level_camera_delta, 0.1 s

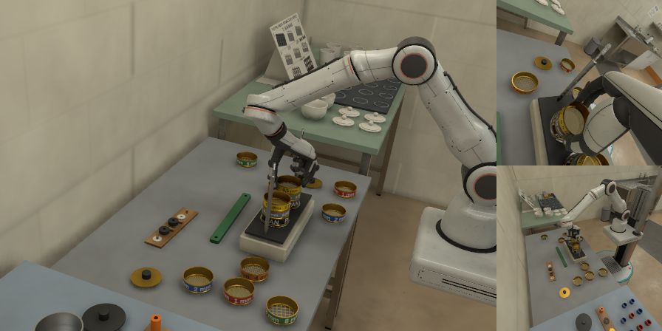R 199 801 1492, 1 100 0, 90 -1 44, 73, tips 23 20 177, 33 114 178, 9 114 178, -14 61 79, -31 60 72. Base. Camera 1688, 4 45 89, 100 -9 0

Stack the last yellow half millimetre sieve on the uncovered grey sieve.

R500499500500500500486t499504500i500498500m500497499r499500500l501500500
